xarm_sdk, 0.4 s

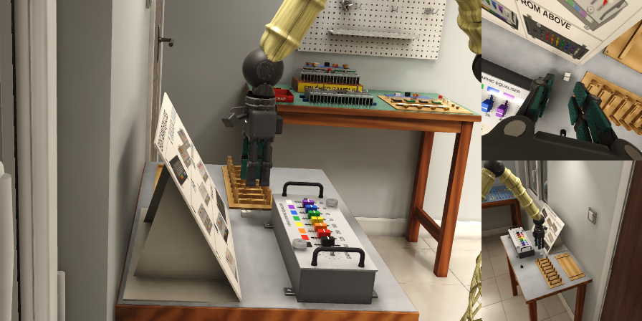R 551 -609 95, 0 1 -100, -72 -70 -1, 38. Camera 1751 52 517, -83 -48 -28, -52 85 7
arm.set_servo_cartesian([550.9, -609.3, 95.4, -179.4, 0.2, -45.7])
arm.set_gripper_position(290)

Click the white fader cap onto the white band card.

arm.set_servo_cartesian([550.8, -623.5, 60.0, -179.8, -0.3, -44.9])
